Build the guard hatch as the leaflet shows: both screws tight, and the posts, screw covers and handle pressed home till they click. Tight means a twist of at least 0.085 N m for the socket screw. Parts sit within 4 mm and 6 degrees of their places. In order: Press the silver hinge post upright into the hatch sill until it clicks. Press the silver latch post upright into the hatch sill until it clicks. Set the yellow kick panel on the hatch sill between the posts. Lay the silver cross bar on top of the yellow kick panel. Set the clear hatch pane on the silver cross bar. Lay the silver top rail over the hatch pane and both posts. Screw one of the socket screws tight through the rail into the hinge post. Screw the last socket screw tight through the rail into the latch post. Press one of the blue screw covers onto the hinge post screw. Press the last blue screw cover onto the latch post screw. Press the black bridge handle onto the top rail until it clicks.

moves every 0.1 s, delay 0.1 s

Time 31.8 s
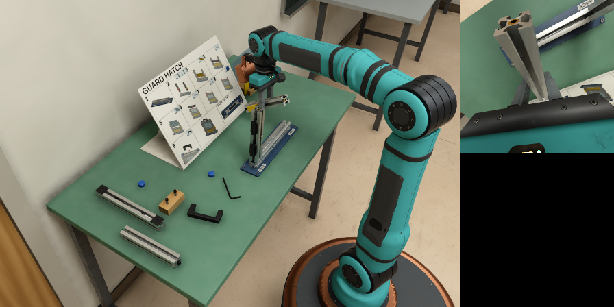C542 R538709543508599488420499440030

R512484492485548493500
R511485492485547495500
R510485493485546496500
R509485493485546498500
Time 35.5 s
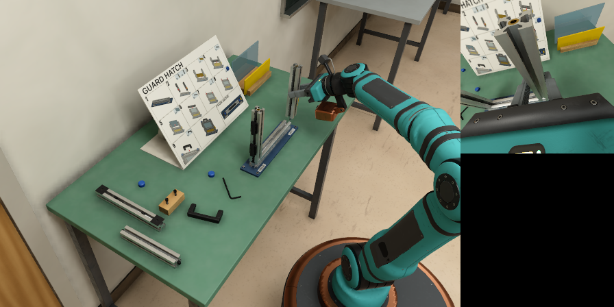C542 R557698544428550548555500583030

R495518503
R498512500
hold
hold
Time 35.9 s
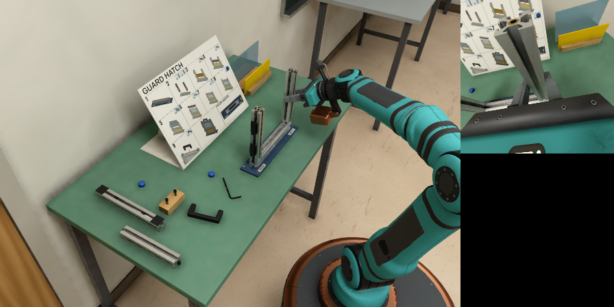C542 R555702545428550548556499583030

hold
hold
R501501499
R501504499
R501508499
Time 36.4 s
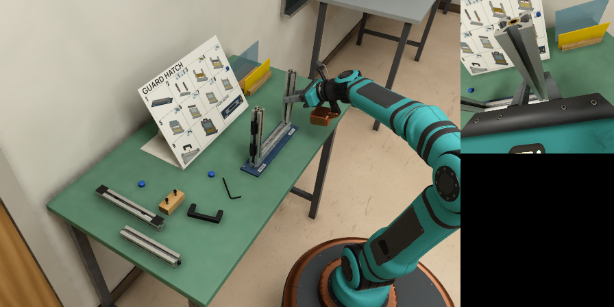C542 R555703545428550548556499583030

R501510499
R501508499
R501505499
hold
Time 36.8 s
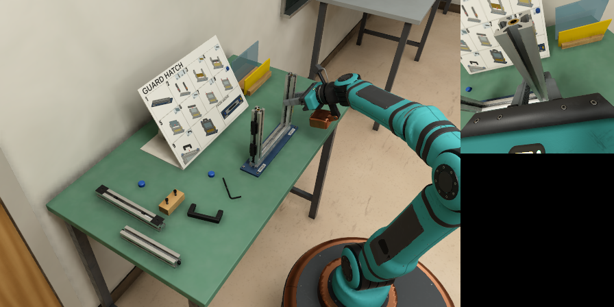C542 R555706545428550548556499583030

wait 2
R500504500
R500507500
R500508500
R500507500
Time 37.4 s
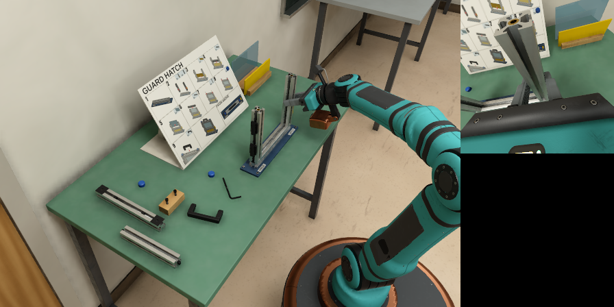C542 R555706545428549549556499583030

R500503500
R500498500
R500497500
hold
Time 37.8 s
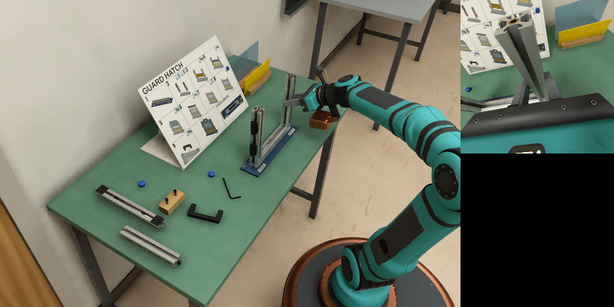C542 R555706545428549549556500583030

hold
hold
R500497499500500499526
hold
hold
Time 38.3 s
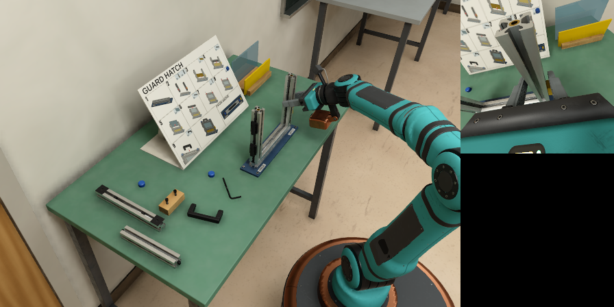C542 R555706545428550549556499583056

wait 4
R501499500
R502500500
hold
hold
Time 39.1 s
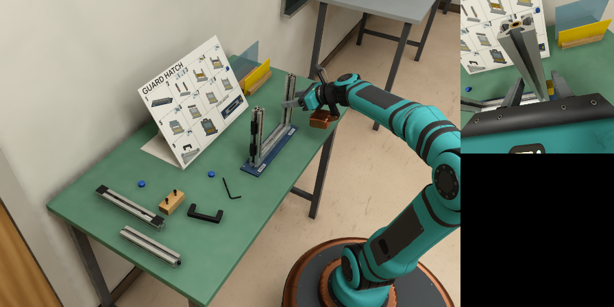C542 R555706545428550549556499583056

hold
R511498493500500501500
R523495486
R534479483500498500500
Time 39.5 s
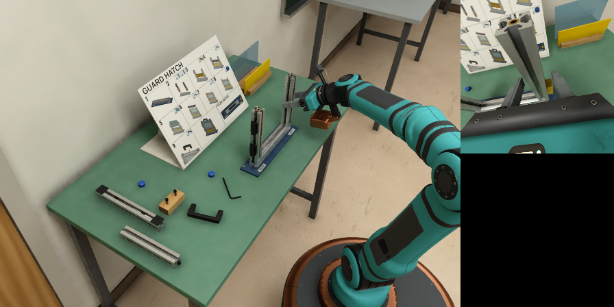C542 R558706544428550548555500583056

R538460485500496499500
R532441495498490496500
R521428505497482492500
R505427518496474488500
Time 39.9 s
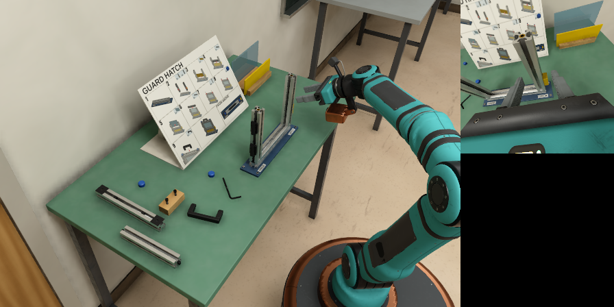C542 R567691541426552542548499587056

R489435530495466485500
R472452540496461482500
R460470547498457480484
R451487551500457480500
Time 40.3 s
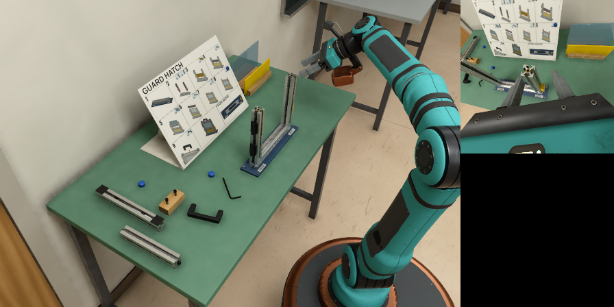C542 R562675551427567511513497599056

R446501555502458481500
R444513558504460482500
R446522561505460483500
R451532562507462485500
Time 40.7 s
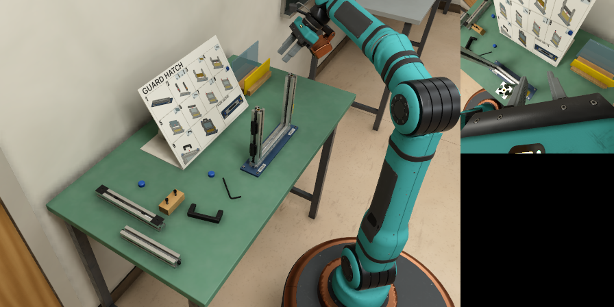C542 R546677569443581485469497595040

R457540564508463486500
R464548564509466488500
R470554563510468489500
R475557560510471491500
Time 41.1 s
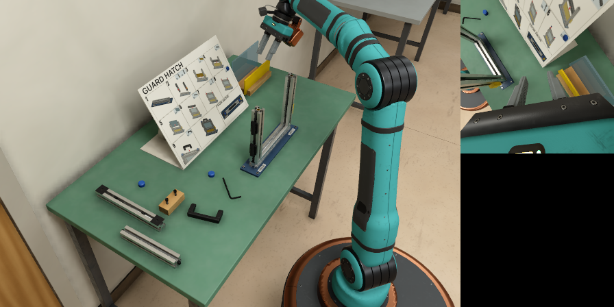C542 R534690589464589474436496576040

R479556557509475493500
R483547547508480495500
R487536536506485496500
R492522522
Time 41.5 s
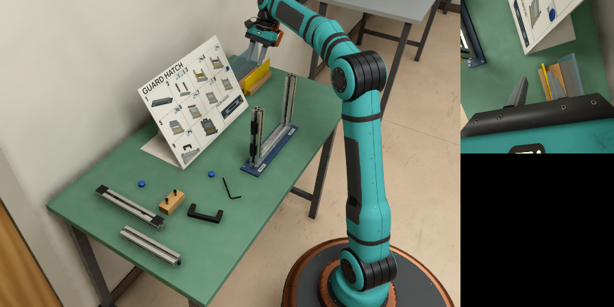C542 R529706605477594474419496558040

hold
hold
hold
hold
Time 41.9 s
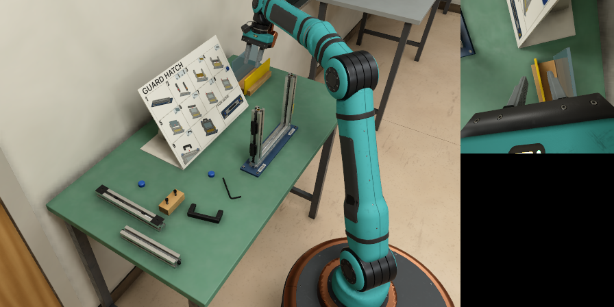C542 R528709608479594475417496555040

hold
hold
R500498498
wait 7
R499508499
R499518499
R499528499
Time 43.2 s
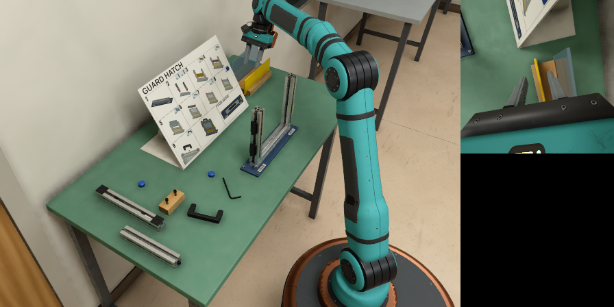C542 R527711608479594475417496555040

R499532499
R500529498
R500523498
R500514498
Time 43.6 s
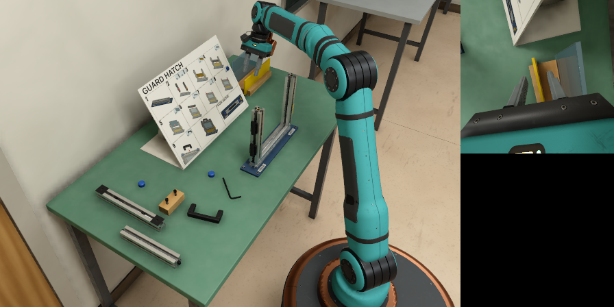C542 R527721608479594475417496555040

hold
R500502499
R500500499501500500460
hold
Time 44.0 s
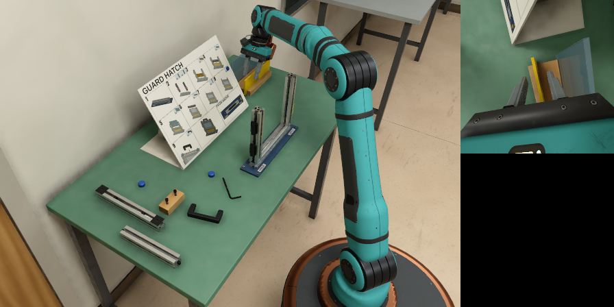C542 R527723608479594475417496555027

hold
hold
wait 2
R501485499
R501472497
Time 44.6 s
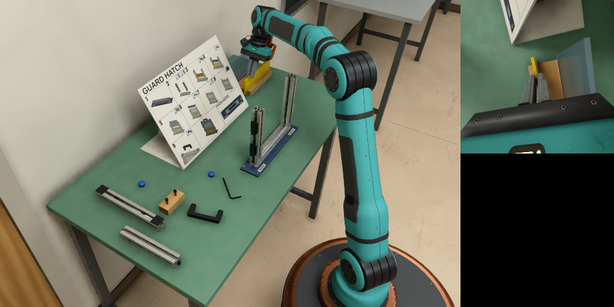C542 R527723608479595475417496555005

R503455488
R505446475
R508444456
R512447440
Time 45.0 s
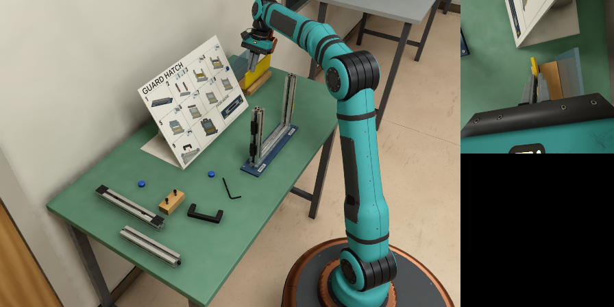C542 R528710604478595476417495555005

R513450428
R514452422499500499500
R510454420
R507457418
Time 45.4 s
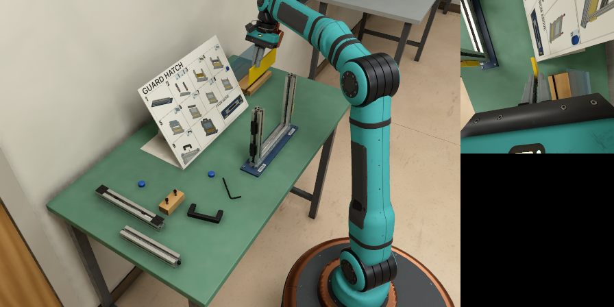C542 R531695583479595476417495556005

R503459417499500499500
R500460416499500499500
R497460416499500498500
R495459416
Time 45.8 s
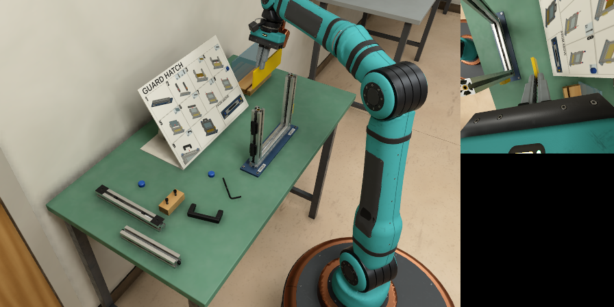C542 R532683558479595475417497556005

R493458417499499498500
R493458418
R493459420
R493461425499500499500
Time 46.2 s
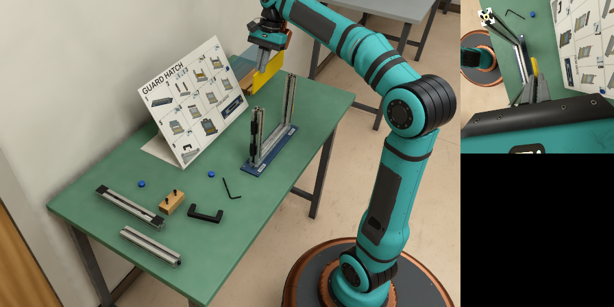C542 R529671534481595475417499555005

R494466437
R495474451
R497483469
hold
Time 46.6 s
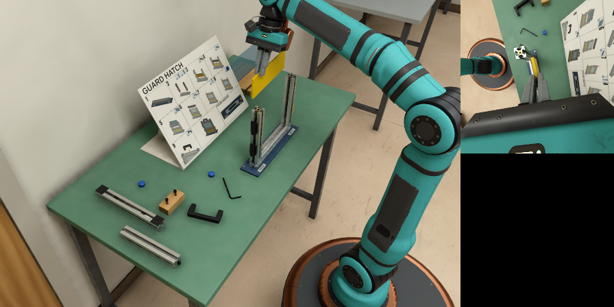C542 R527661515482595474417500556005

hold
hold
hold
hold
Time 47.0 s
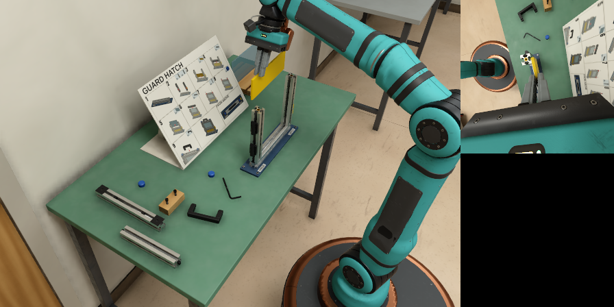C542 R527660512482595474417500555005

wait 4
R510501493501500499500
R518503487502500498500
R521507485503500498500
R517509488
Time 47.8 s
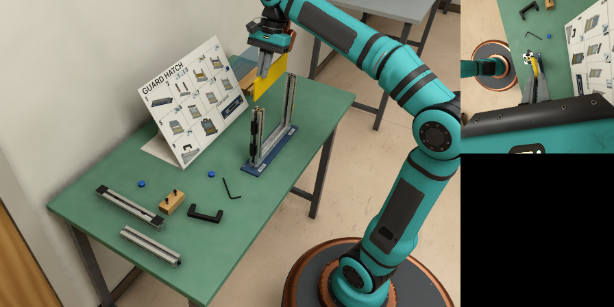C542 R530661510483595475417500556005

R510508493
R505505497
hold
hold
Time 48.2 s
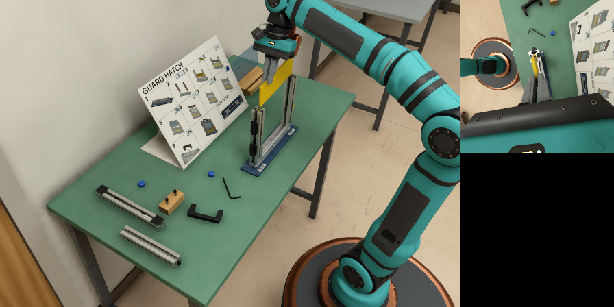C542 R533663508484596476417500555005

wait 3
R501502499
R500505498
R500505497
R499504497
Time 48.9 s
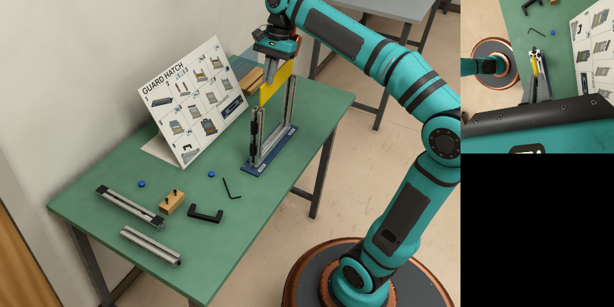C542 R533664508484596476417500555005

hold
R500501499499500501500
R501501500498500501500
R502501501497500502500
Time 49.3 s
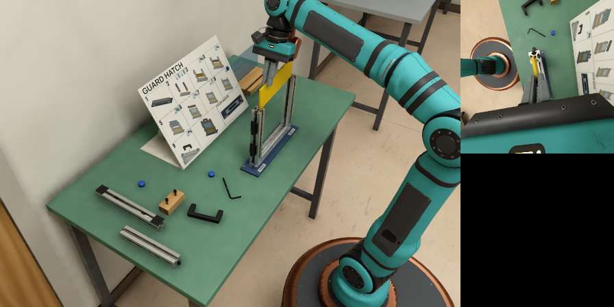C542 R532665508484596476417500555005

hold
hold
R501499499
hold
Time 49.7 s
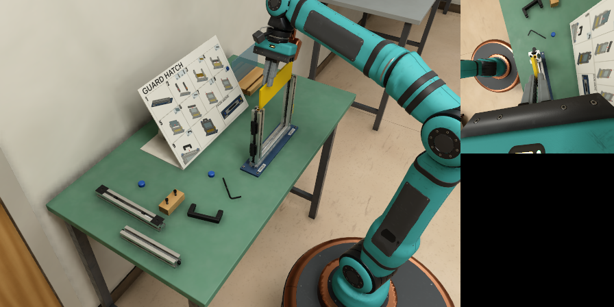C542 R532666508482595473417500555005

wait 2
R501509499
R501522499
R501538499
R501551500
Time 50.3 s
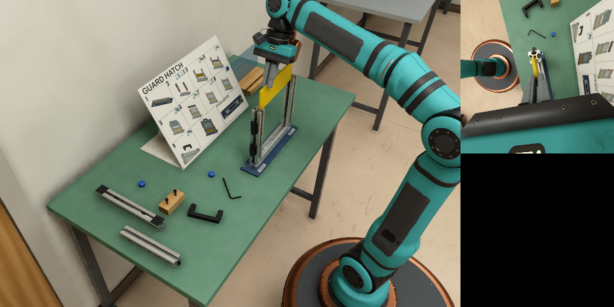C542 R533670508482595473417500555005

R501559500
R501563500
R501564499
R501564499
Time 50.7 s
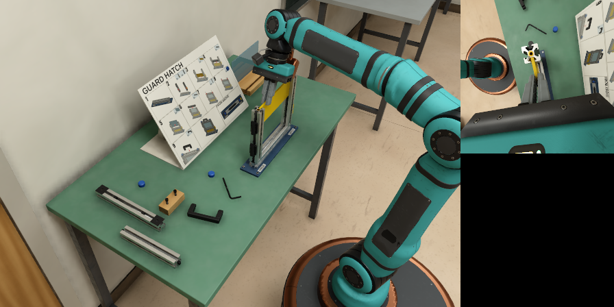C542 R532688508482595473417500555005

R501562499
R501558499
R501548499
R501538499
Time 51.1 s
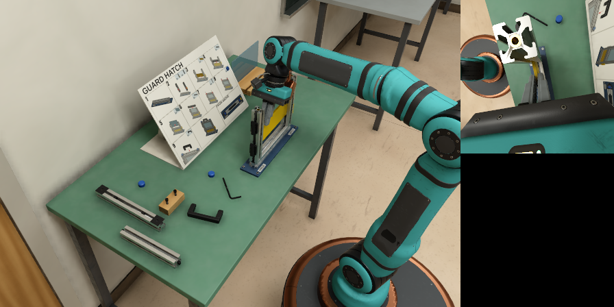C542 R532707508482595473417500555005

R501527499
R501520499
R501512499
hold
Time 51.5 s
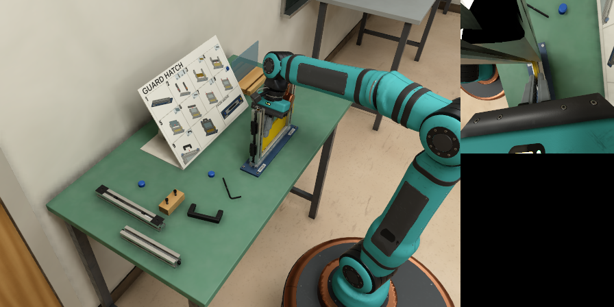C542 R532716508482595473417500555005

R501502499
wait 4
R500500500
hold
hold
R501500500500500500525
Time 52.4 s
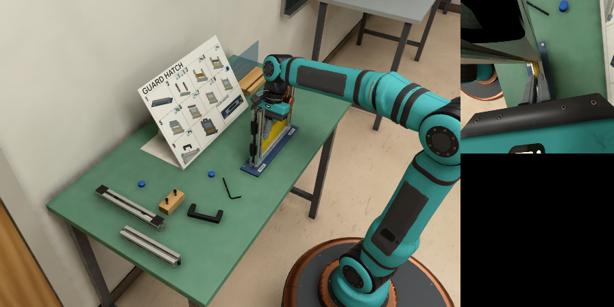C542 R533717508482595473417500555005

hold
hold
hold
hold
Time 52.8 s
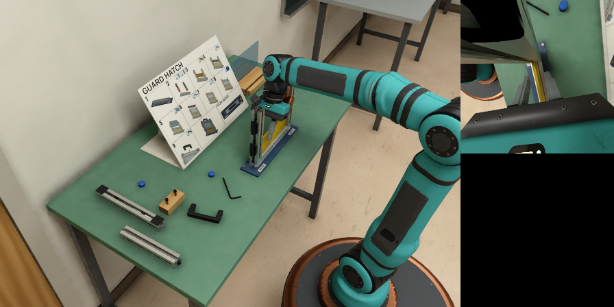C542 R533717508482595473417500555030

hold
R501488499
R501474499
R501453499
R500437499
R500424498
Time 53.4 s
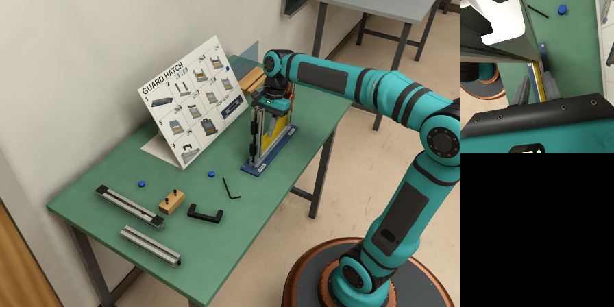C542 R533709508482595473417500555030

R498419495500500500526
R493422482
R484432467
R472453450
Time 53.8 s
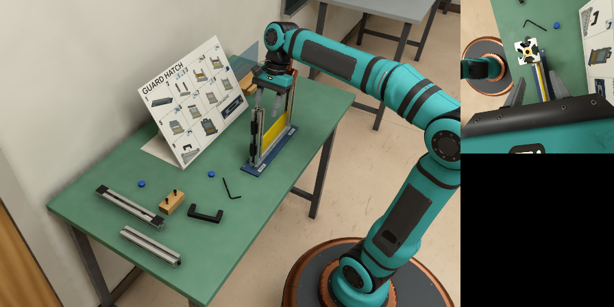C542 R531686506482595474417500556056

R462475439499498500500
R455497434500492500500
R451512432500485500500
R450521432501476500500
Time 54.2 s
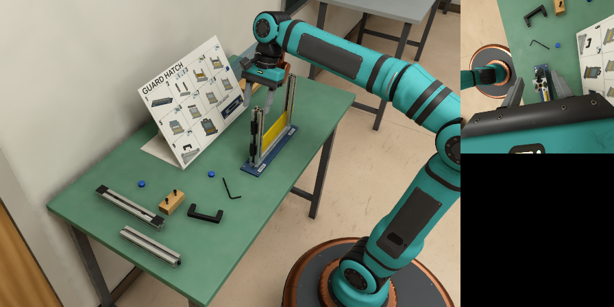C542 R520678489484595473415500552056

R450525432502469499500
R450527433503463500500
R450527433503460500500
R450527433503457500500
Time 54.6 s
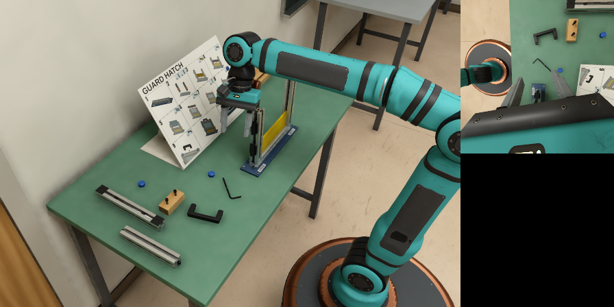C542 R504685469494596472403500523056

R450527433503456500500
R451526436503454501500
R454524440504454502500
R462521449503453503500
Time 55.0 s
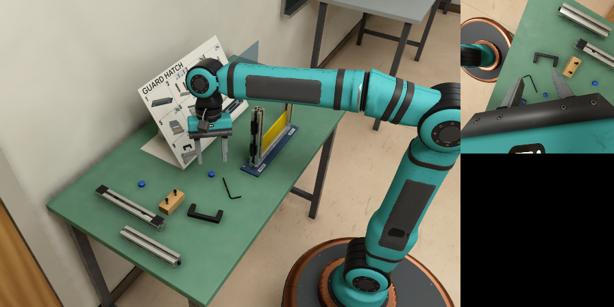C542 R489693450506597476403501477056

R468519458503453503500
R470521460503456503500
R467525457502461503500
R463534451502468502500
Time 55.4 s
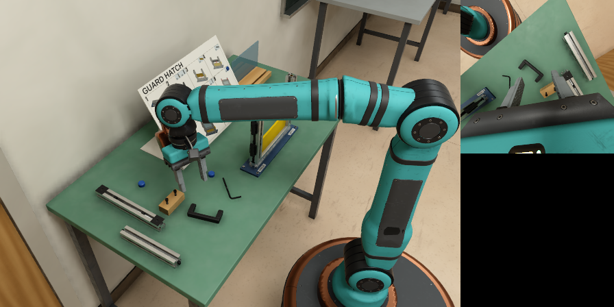C542 R478699437513598485425500434056

R461541447501474502500
R462547447501483501500
R466548450500490501500
R473543459
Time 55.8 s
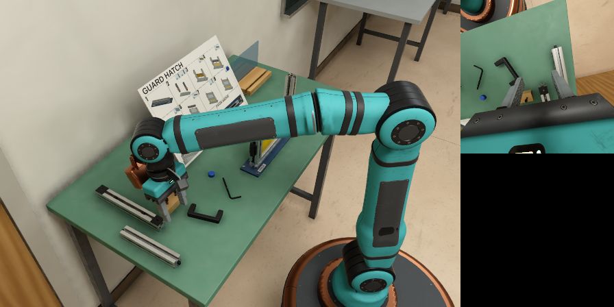C542 R465712421516598491445501416056

R480534470499499501500
R489522481
hold
R499504496
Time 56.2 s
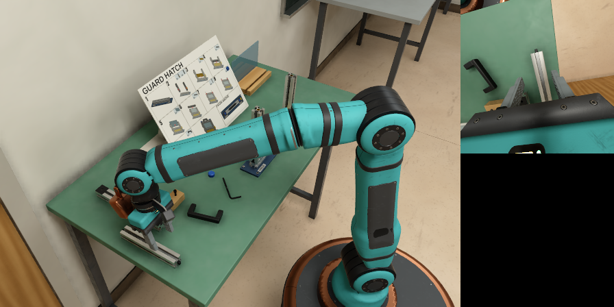C542 R459722412515598491447501415056

hold
hold
hold
hold
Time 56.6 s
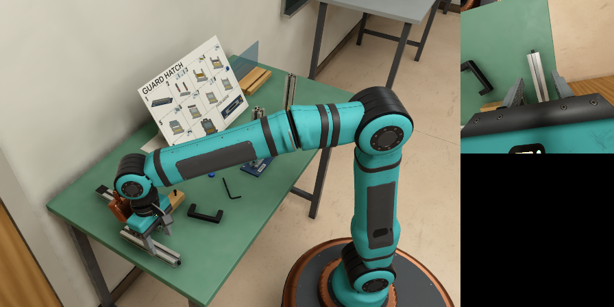C542 R459723411515598491447500415056

hold
R502498501
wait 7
R501508500
R501518500
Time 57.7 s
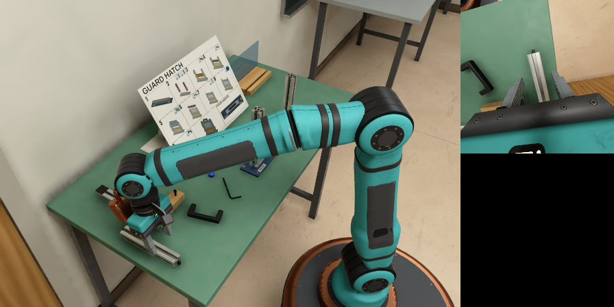C542 R459723412515598491447500415056

R501528500
R501531501
R502528501
R502523501
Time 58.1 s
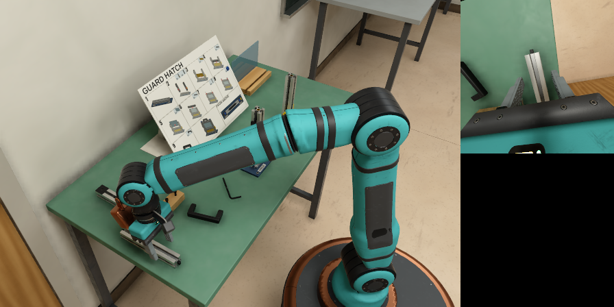C542 R459733412515598491447500415056

R502514500
hold
hold
R501499500500500501460
